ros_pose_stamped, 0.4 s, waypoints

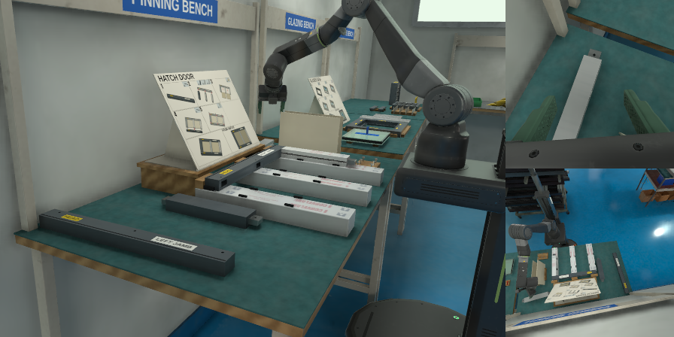R 725 -213 961, 27 -54 -80, -88 -47 2, 79. Base. Camera 45 1375 1202, 41 -87 -28, -90 -44 4
pose: {position: {x: 0.7255, y: -0.2130, z: 0.9614}, orientation: {x: 0.815, y: -0.485, z: 0.267, w: 0.171}}
gripper: {position: 0.0786}
base: {forward: 0.0000, left: 0.0000, turn_left: 0.000}

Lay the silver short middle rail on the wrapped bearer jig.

pose: {position: {x: 0.7703, y: -0.2470, z: 0.8330}, orientation: {x: 0.699, y: -0.623, z: 0.258, w: 0.236}}
base: {forward: 0.0000, left: 0.0001, turn_left: 0.000}
